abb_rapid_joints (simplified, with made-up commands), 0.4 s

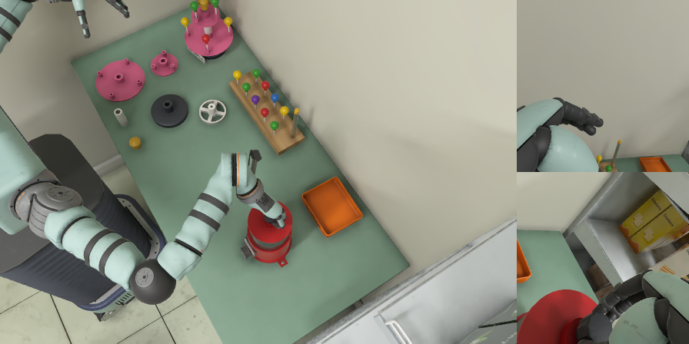R joints 53 96 -39 100 106 -123 138, 447 -546 241, -1 0 -100, 19 -98 0, 25, tips 14 21 104, 18 58 105, 4 58 104. L joints 93 44 -23 114 -134 97 -105, 406 -27 523, -6 -85 -53, -100 8 -2, 81, tips 13 10 103, 18 -89 104, 3 -89 105. Torso joints 269. Camera 201 -787 1335, 25 30 -92, 75 -66 0
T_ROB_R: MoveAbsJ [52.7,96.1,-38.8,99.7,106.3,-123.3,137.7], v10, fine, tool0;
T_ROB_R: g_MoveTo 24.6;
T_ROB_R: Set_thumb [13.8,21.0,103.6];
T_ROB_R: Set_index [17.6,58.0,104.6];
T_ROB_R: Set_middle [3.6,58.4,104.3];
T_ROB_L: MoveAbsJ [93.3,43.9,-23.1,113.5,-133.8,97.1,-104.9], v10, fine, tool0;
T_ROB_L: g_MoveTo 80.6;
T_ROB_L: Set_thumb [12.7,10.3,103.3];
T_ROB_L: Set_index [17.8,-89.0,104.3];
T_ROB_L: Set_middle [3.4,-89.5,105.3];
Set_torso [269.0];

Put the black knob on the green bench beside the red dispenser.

T_ROB_R: MoveAbsJ [34.2,115.4,-34.9,102.0,104.3,-60.3,59.8], v200, fine, tool0;
T_ROB_R: g_MoveTo 8.5;
T_ROB_R: Set_thumb [16.1,53.2,89.9];
T_ROB_R: Set_index [16.8,37.2,97.5];
T_ROB_R: Set_middle [4.0,48.6,101.2];
T_ROB_L: MoveAbsJ [93.2,43.9,-23.2,113.4,-133.8,97.0,-105.1], v10, fine, tool0;
